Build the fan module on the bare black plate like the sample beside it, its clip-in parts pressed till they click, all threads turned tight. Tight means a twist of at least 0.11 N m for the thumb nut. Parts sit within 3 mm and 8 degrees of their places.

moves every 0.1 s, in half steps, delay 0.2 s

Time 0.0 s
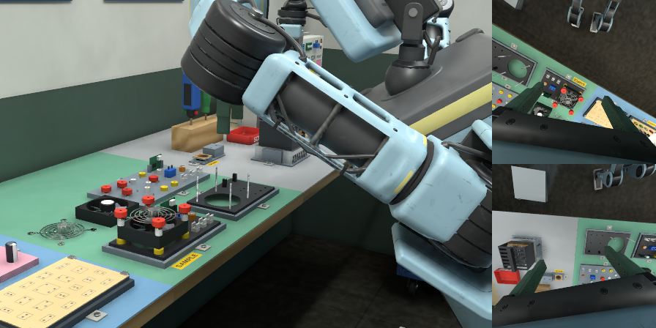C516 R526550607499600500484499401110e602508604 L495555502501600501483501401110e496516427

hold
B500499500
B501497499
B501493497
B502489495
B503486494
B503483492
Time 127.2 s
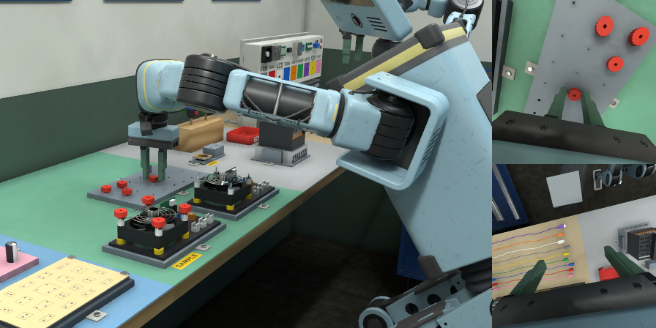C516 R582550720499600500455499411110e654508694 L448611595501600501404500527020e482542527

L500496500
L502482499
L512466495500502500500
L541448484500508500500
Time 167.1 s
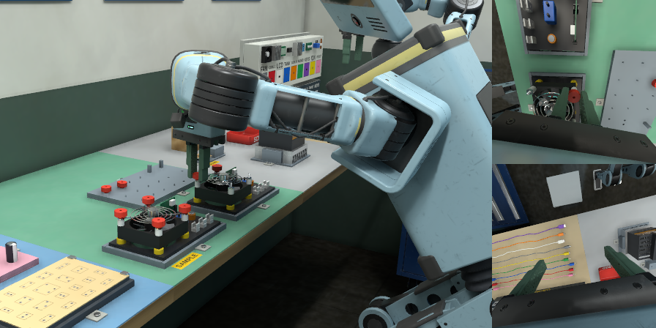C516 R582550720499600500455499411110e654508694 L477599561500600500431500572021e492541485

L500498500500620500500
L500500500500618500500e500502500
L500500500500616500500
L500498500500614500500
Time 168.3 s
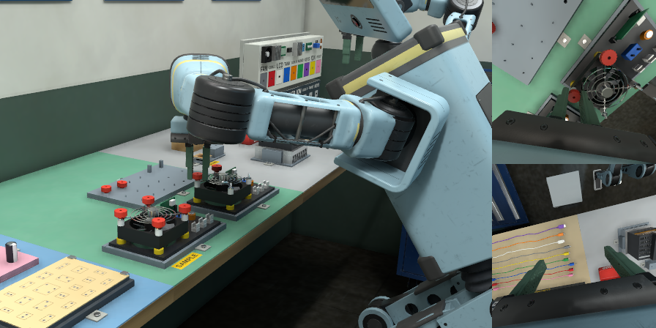C516 R582550720499600500455499411110e654509694 L477599561501600501597500476021e491544485

L500500500500616500500e500500500
L500500500500614500500
L502498500500614500500
L502500500500616500500
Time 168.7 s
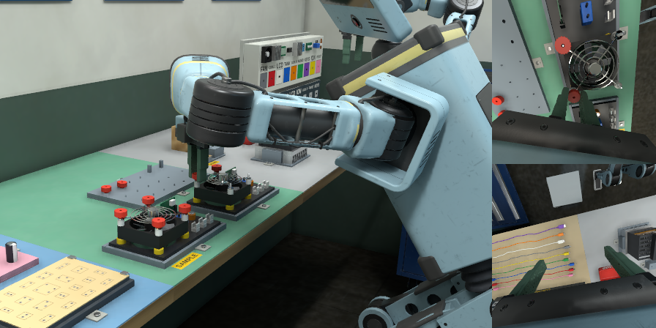C516 R582550720499600500455499411110e654508694 L477599561500600501545500411021e491546485

L500498500500616500500e500500502
L500500500500616500500
L500498500500616500500
L502500500500616500500
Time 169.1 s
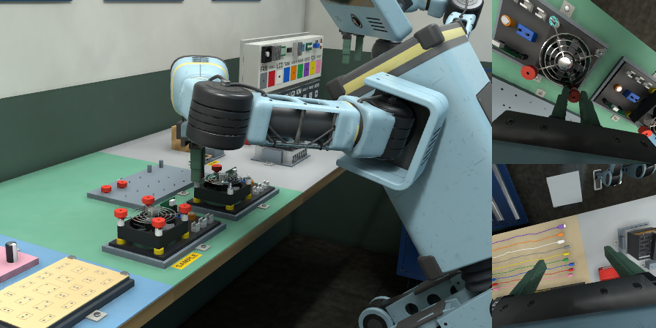C516 R582550720499600500455499411110e654508694 L477599561500600501463501407021e490547485

L502498500500608500500e500502500
L502500500500568500500
hold
L500498500500504500500
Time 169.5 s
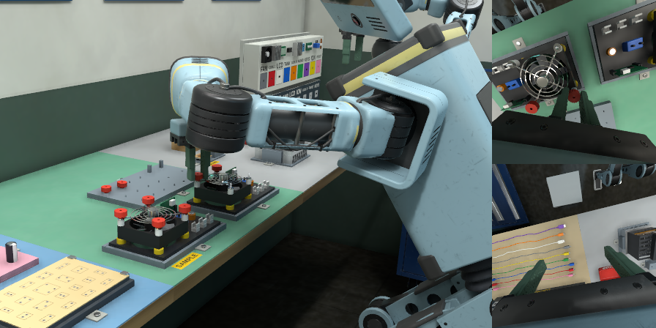C516 R582550720499600500455499411110e654508694 L477599560501600501408501462021e490548485

hold
hold
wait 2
L500500500500452500510
L500500500500406500509e500496500
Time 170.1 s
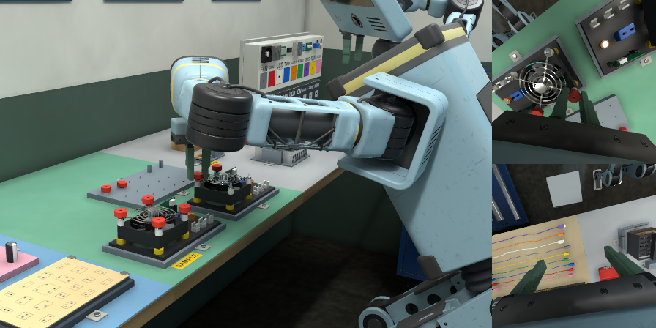C516 R582550720499600500455499411110e654508694 L477599561500600501406501466021e490548485

L500500500500386500500
L500500502500384500500e502490500
L502502500500384500500
L500498500500384500500
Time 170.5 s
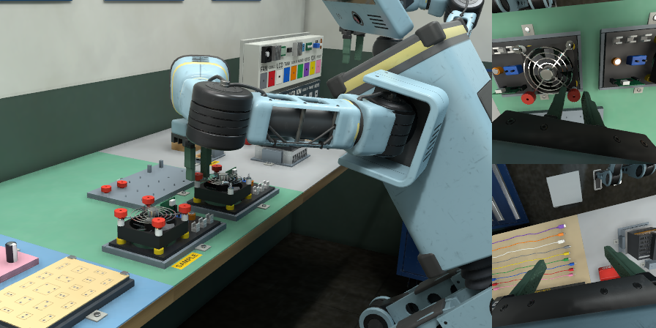C516 R582550720499600500455500411110e654508694 L477599561500600500446501416030e490547485

L500496500502384500500e502490499
L500502498500386500500
L500500500500386500500
L500502500500384500500
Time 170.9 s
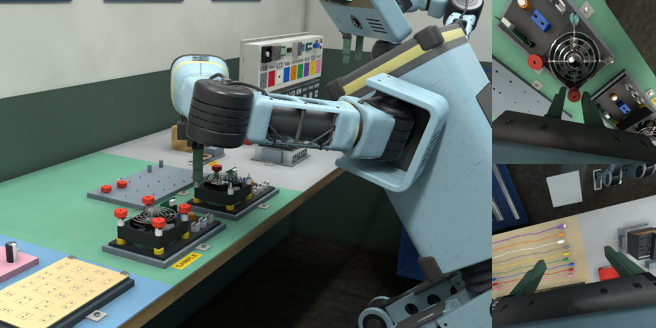C516 R582549720499600500455500411110e654508694 L477598561500600501529501404030e491545485

L500500500500384500500e502490500
L500500500500384500500
L500498500502386500500
L500500500502386500500
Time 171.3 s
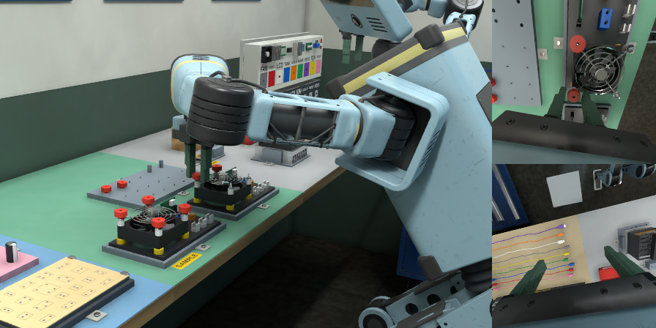C516 R582550720499600500455499411110e654509694 L477599561501600500591500459030e491544485

L500500500500384500500e502490500
L500500500500384500500
L500500500500384500500
L500500500500384500500
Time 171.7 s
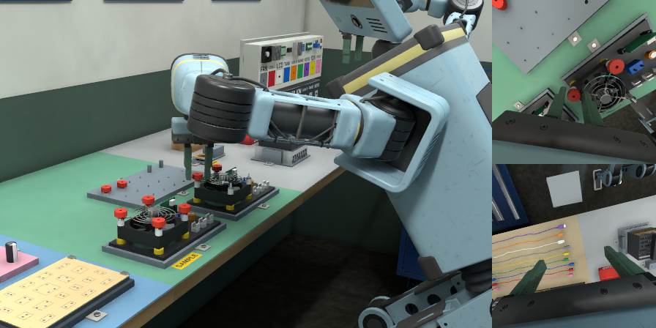C516 R582550720499600500455499411110e654509694 L477599561500600501591500541030e491543485

L500500500500386500500e502488500
L500500500500386500500
L500500500500384500500
L500500500500382500500
